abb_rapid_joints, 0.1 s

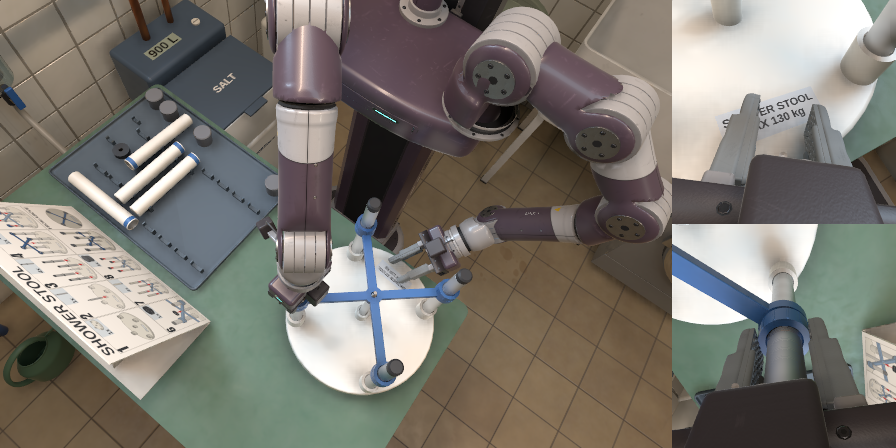R joints -40 51 31 57 0 41 -47, 438 126 205, 0 0 -100, 100 -5 0, 37. L joints 91 92 28 96 84 45 137, 216 237 46, 71 -47 -53, -55 -83 0, 36. Torso joints 927. Base. Camera 617 243 968, -39 -18 -90, -60 79 10
T_ROB_R: MoveAbsJ [-39.7,51.1,30.6,57.1,-0.1,41.2,-47.1], vmax, fine, tool0;
T_ROB_R: g_MoveTo 37.1;
T_ROB_L: MoveAbsJ [90.6,91.8,28.0,95.5,83.7,44.8,137.2], vmax, fine, tool0;
T_ROB_L: g_MoveTo 36.4;
Set_torso [927.4];
Set_base [0.0,0.0,0.0];

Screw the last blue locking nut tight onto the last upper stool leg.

T_ROB_R: MoveAbsJ [-39.7,51.4,30.3,57.0,0.1,41.4,-18.8], vmax, fine, tool0;
T_ROB_R: g_MoveTo 27.2;
T_ROB_L: MoveAbsJ [89.8,91.9,28.1,95.2,84.8,44.6,137.0], vmax, fine, tool0;
